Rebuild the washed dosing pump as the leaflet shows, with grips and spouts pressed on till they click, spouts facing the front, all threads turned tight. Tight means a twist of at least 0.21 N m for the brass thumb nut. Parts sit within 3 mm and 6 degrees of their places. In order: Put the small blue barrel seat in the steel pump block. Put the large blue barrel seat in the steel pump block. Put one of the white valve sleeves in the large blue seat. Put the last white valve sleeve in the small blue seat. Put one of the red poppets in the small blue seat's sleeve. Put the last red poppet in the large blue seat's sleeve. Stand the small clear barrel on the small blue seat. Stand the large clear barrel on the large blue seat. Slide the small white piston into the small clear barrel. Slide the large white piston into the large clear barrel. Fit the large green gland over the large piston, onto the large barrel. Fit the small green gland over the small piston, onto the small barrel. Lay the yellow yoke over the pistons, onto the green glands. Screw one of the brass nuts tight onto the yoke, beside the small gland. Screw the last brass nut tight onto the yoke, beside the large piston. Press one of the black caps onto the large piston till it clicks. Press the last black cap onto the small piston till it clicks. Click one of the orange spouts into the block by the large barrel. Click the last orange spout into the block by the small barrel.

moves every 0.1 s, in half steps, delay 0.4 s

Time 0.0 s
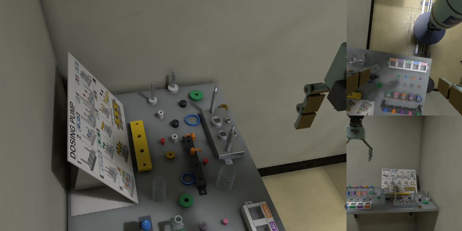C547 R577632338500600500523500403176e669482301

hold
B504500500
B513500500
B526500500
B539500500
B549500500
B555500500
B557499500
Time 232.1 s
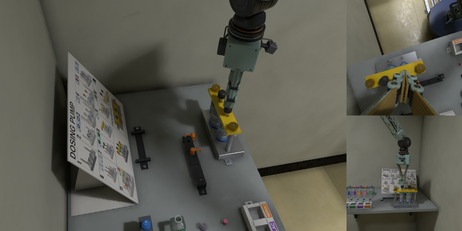C547 R548676425500600500480500402000e599511355

hold
hold
R500502500
R500510500
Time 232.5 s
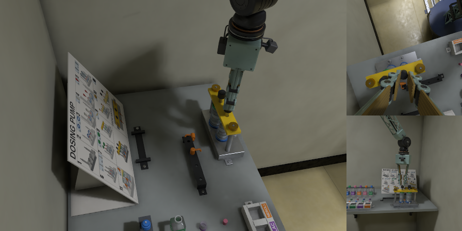C547 R548675425500600500480500402033e599511354

R500518500
R500520500
R500516500
hold
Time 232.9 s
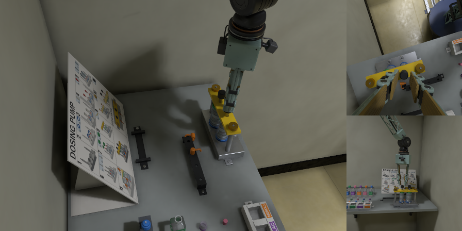C547 R548676425500600500480500402033e599511355

hold
R500500500500500500482
hold
hold
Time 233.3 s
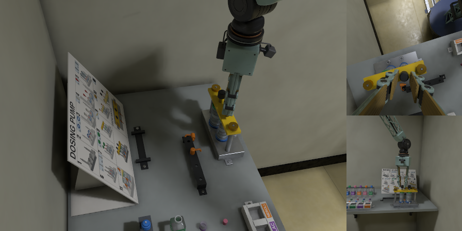C547 R548679425500600500480500402033e597513356

hold
hold
hold
hold
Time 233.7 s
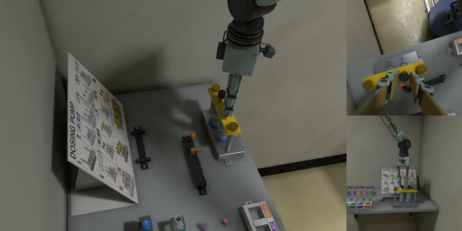C547 R548679425500600500480500402025e597513356

hold
R500482500
R500468500
R501468498
R500482500
hold
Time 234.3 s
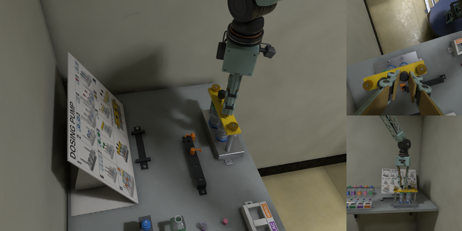C547 R548678425500600500480500402024e598512356

hold
R500516500
R500534500
R500538500
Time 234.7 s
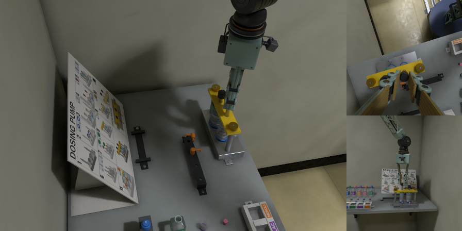C547 R548674425500600500480500402024e599510354

R500524500
R501510498
hold
hold
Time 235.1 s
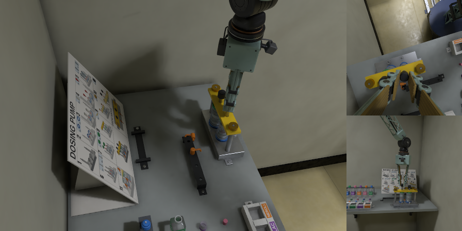C547 R548679425500600500480500402024e597513356

R500506500
R500504500500500500510
R500502500500500500509
hold
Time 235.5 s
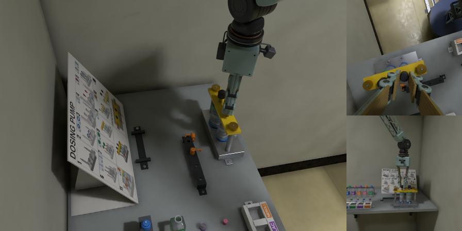C547 R548679425500600500480500402024e597513356

hold
hold
hold
hold
hold
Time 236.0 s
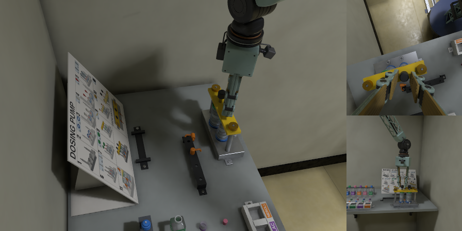C547 R548680425500600500480500402033e597513356

R500476500
R498452499
R493428493500496500500
R479432485500488500497
R457474471498478499500
R439528458498470499496
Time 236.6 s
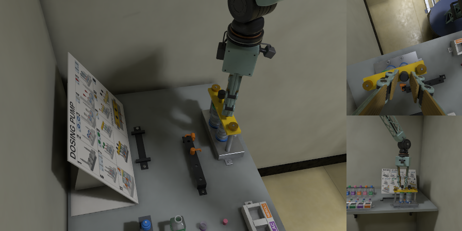C547 R548674425500600500480500402033e599510354

R441574462498470499500
R457590468500476500500
R462596474501480503500
R462596474499480502500
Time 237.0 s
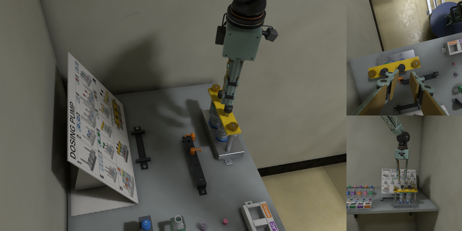C547 R541667420500600500491500400029e596508349

R465592473499482502500
R468588476501482503500
R476568481501486503500
R482544488501492503500
